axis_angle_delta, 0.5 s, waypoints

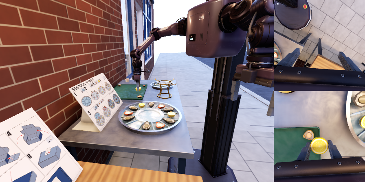R 384 -387 112, 0 0 -100, 36 93 0, 46. L 213 412 278, 0 0 -100, 0 100 0, 110. Base. Camera 663 727 482, -22 -92 -33, -97 25 -5

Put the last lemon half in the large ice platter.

right position: 6.3 19.0 -1.4; rotation: 0.00 -0.02 1.00 14.8; gripper: 4.3
left position: 0.0 0.1 0.0
base: 0.0 0.0 0.0
